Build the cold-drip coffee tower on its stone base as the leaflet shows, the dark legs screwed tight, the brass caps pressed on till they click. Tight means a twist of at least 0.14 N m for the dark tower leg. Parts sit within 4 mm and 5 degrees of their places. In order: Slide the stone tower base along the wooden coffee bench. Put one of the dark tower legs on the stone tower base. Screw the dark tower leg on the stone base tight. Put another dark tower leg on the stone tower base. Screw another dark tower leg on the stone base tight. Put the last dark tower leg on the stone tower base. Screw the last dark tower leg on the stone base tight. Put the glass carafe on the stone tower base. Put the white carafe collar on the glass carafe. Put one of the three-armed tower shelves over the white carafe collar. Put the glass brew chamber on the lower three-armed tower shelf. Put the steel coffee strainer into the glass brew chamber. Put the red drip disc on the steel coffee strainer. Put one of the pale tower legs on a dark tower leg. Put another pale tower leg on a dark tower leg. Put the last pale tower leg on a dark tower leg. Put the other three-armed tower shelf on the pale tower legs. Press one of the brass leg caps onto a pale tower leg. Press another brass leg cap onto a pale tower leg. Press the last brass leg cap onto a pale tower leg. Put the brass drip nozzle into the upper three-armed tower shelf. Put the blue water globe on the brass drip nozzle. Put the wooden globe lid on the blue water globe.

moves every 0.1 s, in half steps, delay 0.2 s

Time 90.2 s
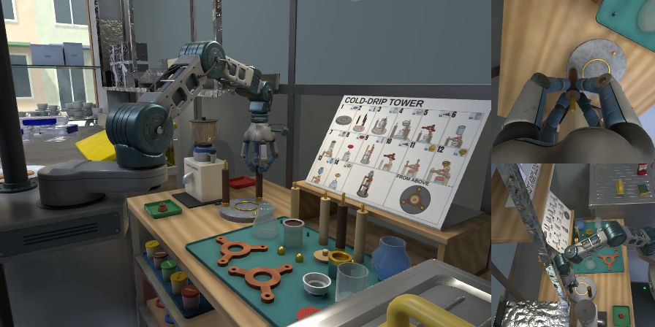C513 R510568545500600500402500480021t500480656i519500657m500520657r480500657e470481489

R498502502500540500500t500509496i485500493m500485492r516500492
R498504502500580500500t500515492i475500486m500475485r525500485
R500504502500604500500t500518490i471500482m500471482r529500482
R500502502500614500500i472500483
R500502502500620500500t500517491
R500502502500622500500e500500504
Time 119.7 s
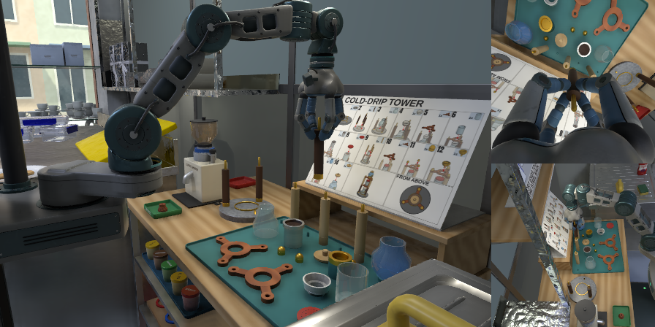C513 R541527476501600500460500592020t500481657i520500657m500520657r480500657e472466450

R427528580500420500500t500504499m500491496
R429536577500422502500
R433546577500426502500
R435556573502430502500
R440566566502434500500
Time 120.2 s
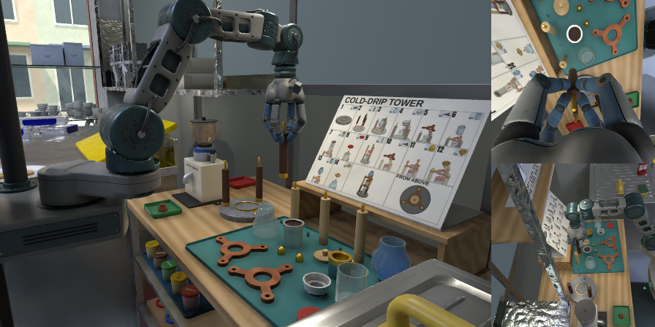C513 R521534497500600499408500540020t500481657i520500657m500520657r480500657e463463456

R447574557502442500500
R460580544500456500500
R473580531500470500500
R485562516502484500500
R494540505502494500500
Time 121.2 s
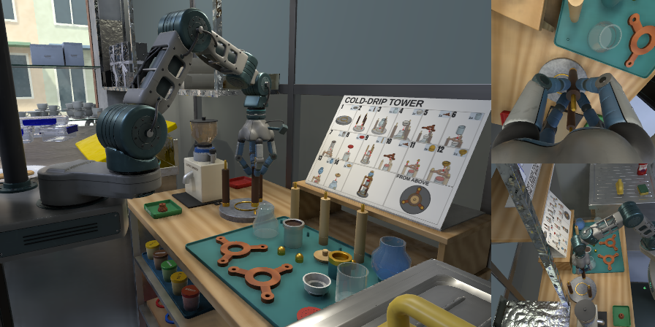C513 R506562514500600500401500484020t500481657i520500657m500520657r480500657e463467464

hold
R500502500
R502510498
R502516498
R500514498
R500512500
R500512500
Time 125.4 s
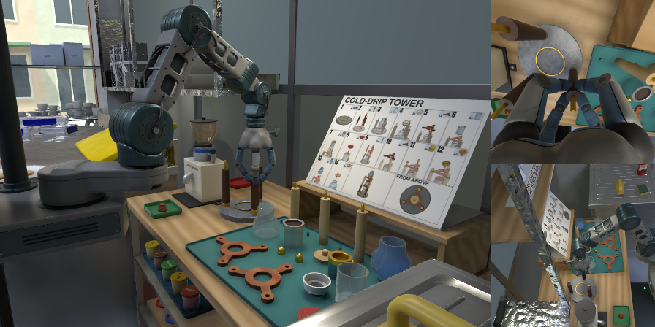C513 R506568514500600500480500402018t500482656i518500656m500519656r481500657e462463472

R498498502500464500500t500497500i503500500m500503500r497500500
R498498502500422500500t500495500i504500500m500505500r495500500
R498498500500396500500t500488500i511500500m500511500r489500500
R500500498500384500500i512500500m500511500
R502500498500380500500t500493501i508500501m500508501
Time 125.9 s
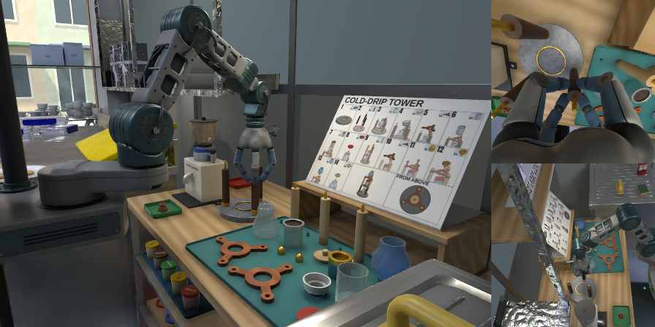C513 R505568515500600500519500402031t500476657i524500657m500525657r476500657e462464472

R502500500500380500500m500502501
R500500500500382500500
R500500500500382500500i499500500e503508488
R500500500500380500500
R500500498500380500500
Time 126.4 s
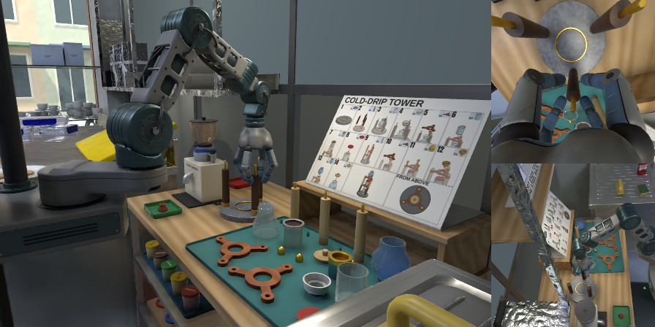C513 R505568515500600500599500484044t500469658i532500657m500532658r468500657e463465470

R500500500500380500500
R500500500500380500500
R500500500500382500500
R500500500500382500500
R500500500500380500500
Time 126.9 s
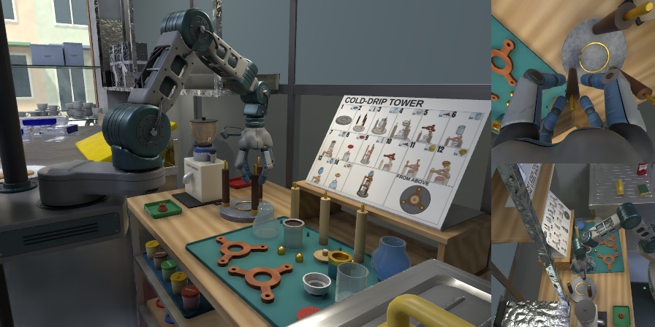C513 R505568514500600500567500575044t500469658i532500657m500532658r468500657e463466468

R500500500500380500500t500505500i495500500m500494500r504500501
R500500500498380500500
R500500500498382500500t500505500i495500500e501510494
R500500502500382500500t500502499i497500499m500496499r503500499
R500500498500380500500t500507497i490500496m500489496r510500496
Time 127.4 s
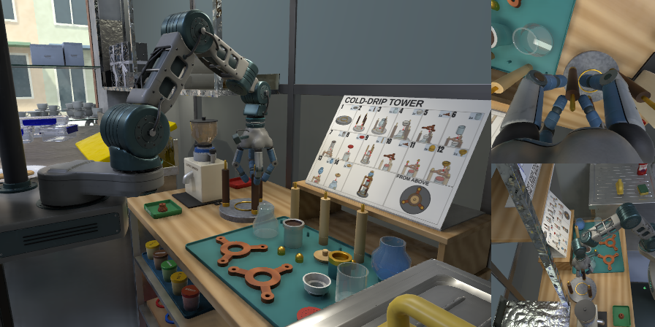C513 R505568515500600500463500593034t500473658i527500657m500527658r472500658e464468467

R500500500500380500500t500501500i499500500m500499500r502500500
R500500502500382500500t500504501i496500501m500496501r504500501
R500500500502390500500t500507502i494500502m500499502r507500502
R500500500502406500500t500504501i497500501m500496501r504500501
R500500500500444500500t500500499i501500500m500495500r505500500
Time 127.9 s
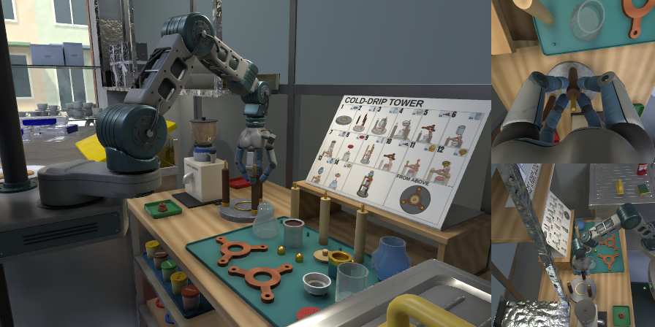C513 R505568514500600500401500511024t500478658i522500657m500521658r478500658e464469466

R498502502500486500500t500505497i493500496m500492496r506500497
R498504500500536500500t500513493i481500490m500482490r517500491
R500504500500576500500t500520491i471500484m500474484r525500485
R500502500500604500500t500521488i469500481m500471481r528500482e500502500
R500502500500616500500m500471481
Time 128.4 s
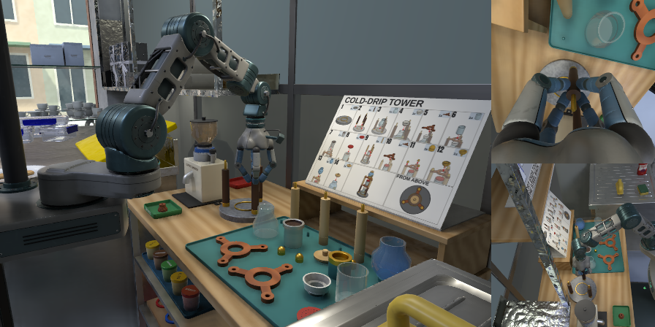C513 R506568514500600500401500514019t500481657i520500657m500518657r482500657e464468467

R498502500500618500500
R498502500498620500500t500520489
R498500500500620500500
R498500500500620500500
R498502500500620502500
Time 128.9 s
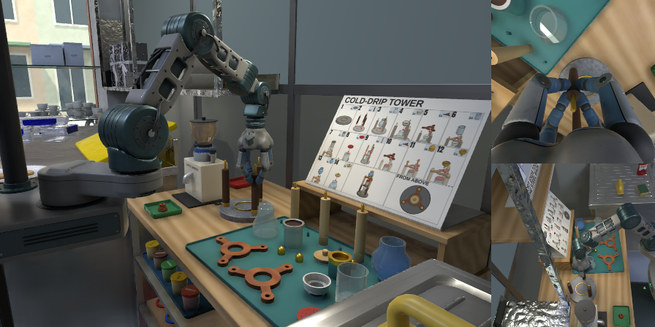C513 R506568514501600500467500594018t500481657i520500657m500518657r483500657e464467467

R496502502500618502500
R496500502500618500500e500500502
R496500502500620500500
R496500502500620500500
R496500504500618500500
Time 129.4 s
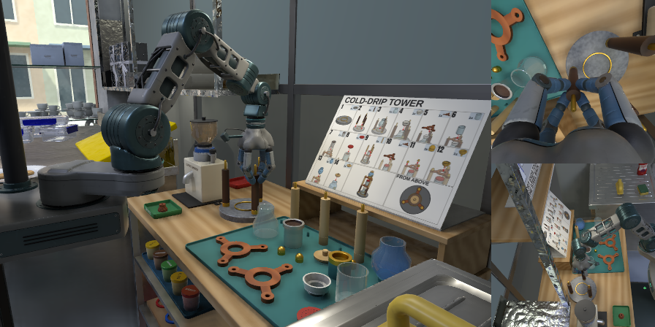C513 R506568514500600500570500572018t500481657i520500657m500518657r483500657e464467468

R498500504500618500500
R498500504502618500500
R498500504502620500500i470499482m501471482r527499483
R498500504500620500500i470499482m501471482r527499483
R498500504500620500500i470499482m501471481r527499483e500500504
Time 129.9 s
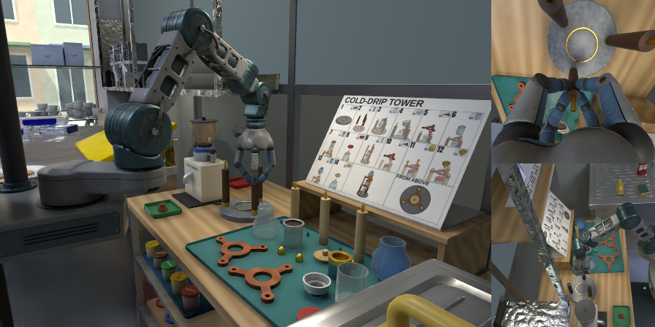C513 R506568514500600500595500470018t500481657i520500657m500518657r483500657e463465470

R498502504500618500500i470499482m501471481r527499483
R500500504502618500500i470499482m502471481r527499483
R500500504500618500500t500520490i470499482m502471481r527499483
R500500504500610498500i470499482m502471481r527499483
R500500504500594498500t500515493i477499487m501477487r521499488
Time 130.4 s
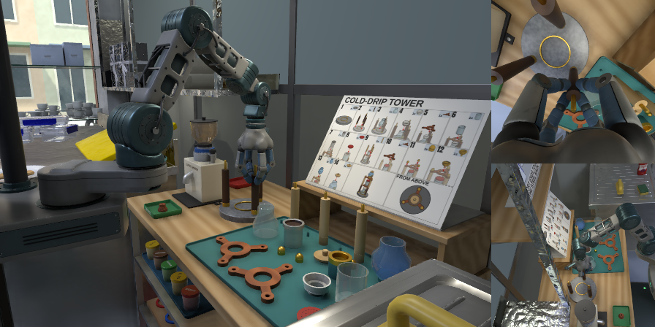C513 R505568514500600500516500401018t500481657i520500657m500518657r483500657e463464472

R500500504500558500500t500505497i492500496m501492496r507500496
Rt500499500i501500500m500501500r499500500
R502498502t500497500i503500500m500503500r497500500
Rt500495500i505500500m500505500r495500500
Rt500488500i511500500m500512500r487500500
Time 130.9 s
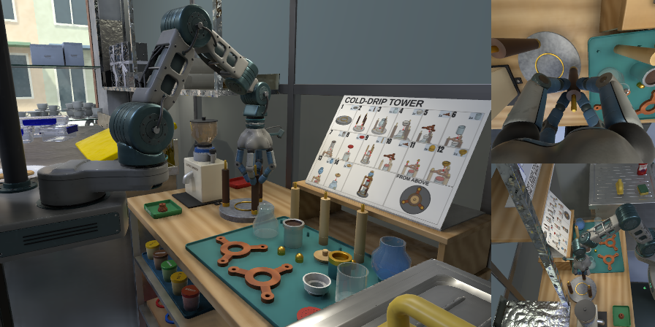C513 R505568514500600500471500404024t500479657i523500657m500522658r480500657e462463473

R500500500t500490500i509500500m500513499
Ri506500500m500508499r492500500
R500500500500494500500m500502500
R500498500500462500500
R500498500500424500500
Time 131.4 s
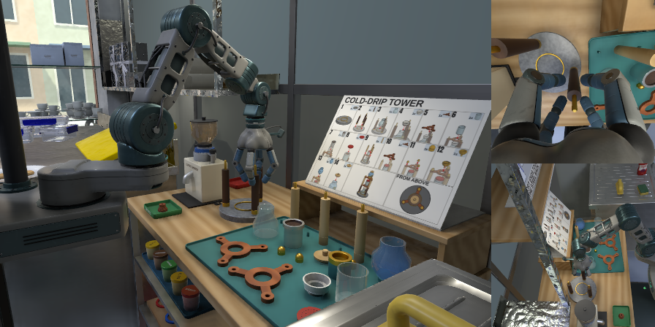C513 R505568515500600500476500403045t500468657i532500657m500532657r469500657e462463473

R500498500500398500500
R500500500500386500500
R500500500500380500500e505510485
R500500500500380500500
R500500498500380500500
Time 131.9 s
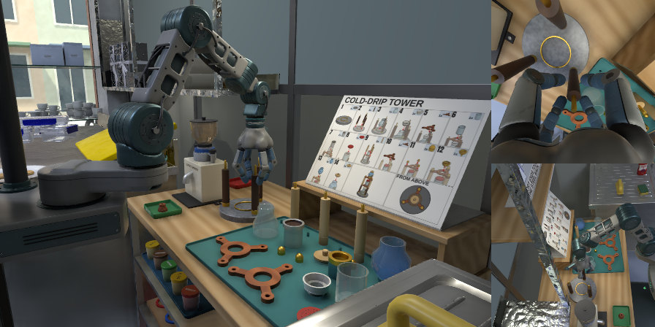C513 R505568515500600499568499427044t500468657i532500657m500532657r469500657e463464471

R500500500500380502500
R500500500500380502500
R502500500500382500500
R500500500500382500500
R498500500500380500500
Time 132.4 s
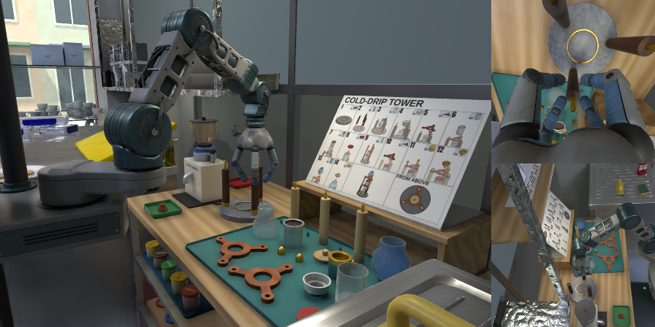C513 R506568514500600500598500518044t500468657i532500657m500532657r469500657e463466469

R500500500500380500500
R500500500500380500500
R500500500500382500500
R500500500500382500500t500504500i496500500m500495500r504500500
R500500500500380500500e501510492
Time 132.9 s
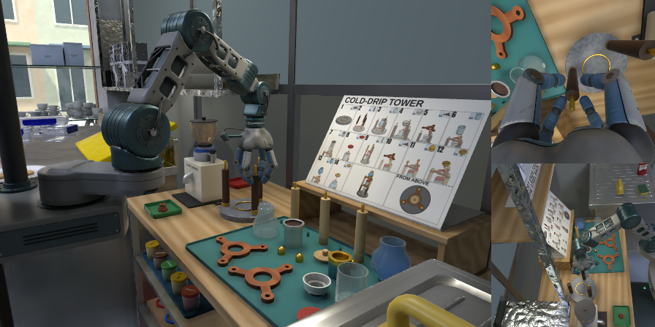C513 R505568514500600500528500596044t500468657i532500657m500532657r469500657e464466468

R500500500500380500500i496500500m500495500
R500500500500380500500t500504500i496500500m500497500r503500500
R500500500500380500500t500504499i493500498m500492497r507500498
R500500500500382500500t500502500i498500500m500499500r502500500
R500498500500384500500t500504498i493500497m500492497r507500497
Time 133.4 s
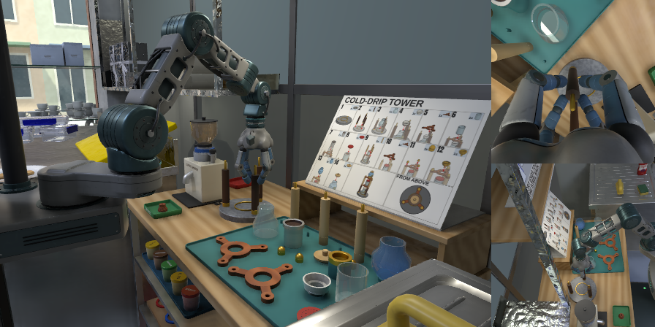C513 R505568515500600500426500568032t500474657i526500657m500525657r474500657e464468467

R500500500500390498500t500502501i498500501m500498501r502500501
R500500500500406498500t500509501i492500501r508500501
R500500500500444500500i504500502m500499502
R500502502500486500500t500504500m500497501r503500501
R500504500500536500500t500501499i500500499m500499500
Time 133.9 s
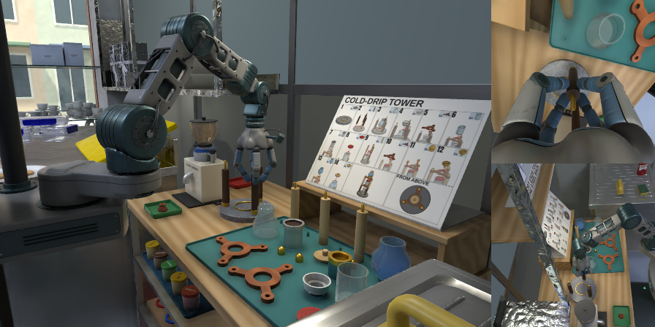C513 R506568514500600500401500487022t500480658i521500658m500521657r481500658e464469466

R498504498500576500500t500509495i483500493m500487493r512500493
R500504498500602500500t500517491i472500487m500477487r523500487e502504498
R500502500500614500500t500522488i468500482m500471482r530500481
R498500500500620500500
R498500500500620500500
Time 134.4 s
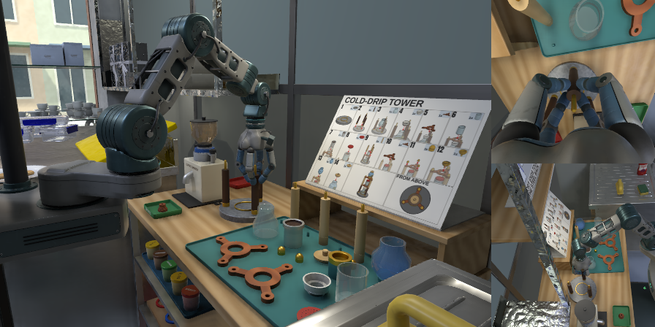C513 R506569514500600500415500553018t500481657i521500657m500519657r483500657e464469467

R498500500500620500500i469500482
R496500500500620500500
R496500500500620500500
R496500502502618500500
R496500502502618500500
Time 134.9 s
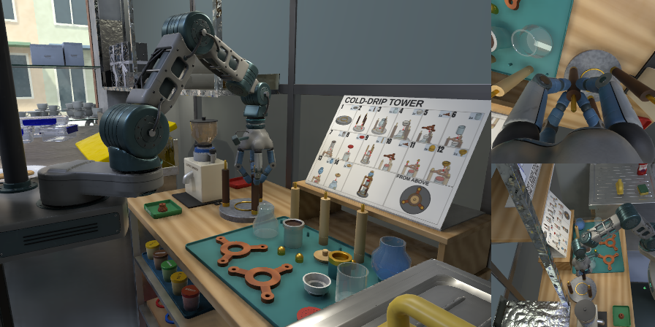C513 R506569514500600500511500599018t500481657i520500657m500519657r483500657e464467468

R496500502500618500500
R496500504500620502500e500500502
R496500504500620500500
R496500504500618500500
R498500504500618500500
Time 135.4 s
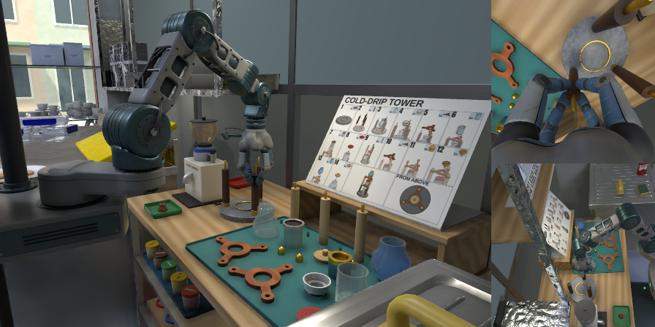C513 R506569514500600500594500535018t500481657i520500657m500519657r483500657e464466469

R498500504502618500500
R499500506502620498500
R501500506500620498500
R501500506500620500500e501498506
R501500506500620500500
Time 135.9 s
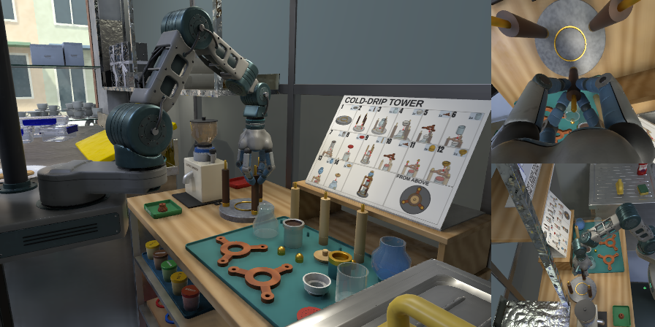C513 R505569514500600500565500424018t500482657i520500657m500519657r483500657e463464471

R500500504500616500500
R502500504500608500500
R502500504500594498500t500515492i476499487m499478487r522499487
R502498504500558498500t500505497i492500496m500492496r508500496
R502498502500516500500t500499500i501500500m500501500r499500500
